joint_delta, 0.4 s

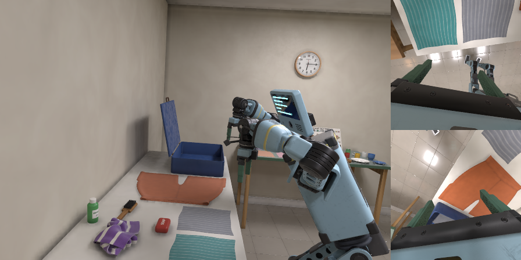R joints 151 16 -86 72 -71 110 -100, 530 -85 370, 9 -5 -99, 35 94 -2, 110. L joints 47 116 9 119 125 -99 30, 329 420 304, 0 0 -100, 0 -100 0, 110. Torso joints 362. Base. Camera 64 1529 662, 41 -90 -16, -90 -42 6

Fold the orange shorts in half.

R531540481464465535541500
